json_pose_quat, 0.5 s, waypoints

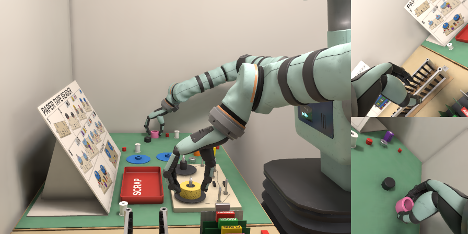R 491 -572 20, 0 0 -100, 97 -25 0, 30, tips 13 17 105, 18 60 105, 3 59 106. L 449 250 175, 0 0 -100, -100 0 0, 35, tips 12 -15 105, 18 -63 105, 4 -63 105. Base. Camera 530 802 438, -9 -97 -25, -100 8 3
{"right": {"position": [0.491, -0.572, 0.020], "rotation": [0.001, -0.792, -0.611, 0.000], "gripper": 0.030, "thumb": [0.013, 0.017, 0.105], "index": [0.018, 0.060, 0.105], "middle": [0.003, 0.059, 0.106]}, "left": {"position": [0.449, 0.250, 0.175], "rotation": [0.000, 0.707, -0.707, 0.001], "gripper": 0.035, "thumb": [0.012, -0.015, 0.105], "index": [0.018, -0.063, 0.105], "middle": [0.004, -0.063, 0.105]}, "base": [0.000, 0.000, 0.000]}

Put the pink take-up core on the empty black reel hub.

{"right": {"position": [0.489, -0.563, 0.045], "rotation": [-0.002, -0.781, -0.624, 0.002], "gripper": 0.013, "thumb": [0.014, 0.030, 0.102], "index": [0.018, 0.053, 0.104], "middle": [0.003, 0.054, 0.104]}, "left": {"position": [0.449, 0.250, 0.174], "rotation": [0.001, 0.707, -0.707, 0.001], "index": [0.018, -0.063, 0.106], "middle": [0.004, -0.064, 0.105]}}
